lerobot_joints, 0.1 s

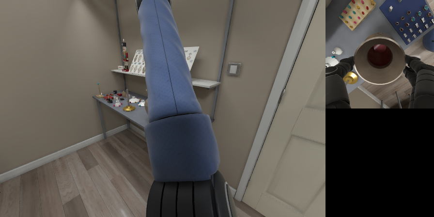R joints 156 34 115 71 23 68 24, 461 -1038 1022, 0 0 -100, -31 95 0, 120, tips 0 -75 177, 15 68 178, -15 68 179. Torso joints 432. Base. Head -72 22. Camera 82 -98 1284, 28 -88 -39, -95 -31 0
{"j1.pos": 156.2, "j2.pos": 33.7, "j3.pos": 115.4, "j4.pos": 70.5, "j5.pos": 22.5, "j6.pos": 67.7, "j7.pos": 24.2, "grip.pos": 79, "thumb_x.pos": 0.0, "thumb_y.pos": -74.7, "thumb_z.pos": 176.9, "index_x.pos": 15.2, "index_y.pos": 68.1, "index_z.pos": 178.1, "middle_x.pos": -15.2, "middle_y.pos": 67.8, "middle_z.pos": 178.5, "t1.pos": 431.8, "forward.pos": 0.0, "left.pos": 0.0, "turn_left.pos": 0.0, "pan.pos": -72.2, "tilt.pos": 22.3}

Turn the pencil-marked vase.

{"j1.pos": 156.1, "j2.pos": 33.2, "j3.pos": 115.4, "j4.pos": 71.1, "j5.pos": 22.7, "j6.pos": 67.3, "j7.pos": 24.0, "grip.pos": 69, "thumb_x.pos": 0.0, "thumb_y.pos": -58.7, "thumb_z.pos": 178.6, "index_x.pos": 15.2, "index_y.pos": 54.2, "index_z.pos": 179.2, "middle_x.pos": -15.2, "middle_y.pos": 54.9, "middle_z.pos": 179.6, "t1.pos": 432.1, "forward.pos": 0.0, "left.pos": 0.0, "turn_left.pos": 0.0, "pan.pos": -72.1, "tilt.pos": 22.4}
